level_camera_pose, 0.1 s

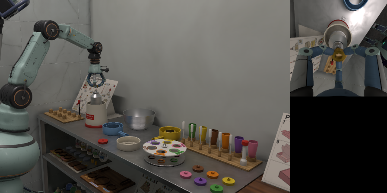R -314 313 1778, 0 100 0, -83 0 -56, 28, tips 0 -21 132, 20 11 132, -19 12 132. Base. Camera 567, 0 20 98, 100 -1 0
R422578695500600500417500444028t500500500i500500500m500500500 B500500500

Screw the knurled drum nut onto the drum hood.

R422581695500600500419500441013t500514490i479490485m518487486
